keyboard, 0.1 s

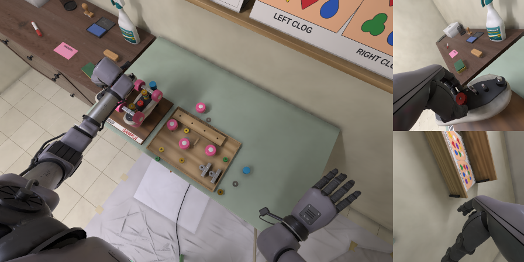R 369 570 44, 82 44 37, 18 -80 57, 96, tips 15 -12 123, 26 105 124, 5 106 125, -16 106 122, -40 102 103. L -371 731 501, 1 100 0, 77 -1 -63, 33, tips 15 -23 124, 23 -71 125, 5 -70 125, -11 -40 66, -27 -37 59. Base. Head 33 69. Camera 869, 0 93 36, 100 0 0

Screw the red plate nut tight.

L> x1 index 0 1 0 middle 0 3 0
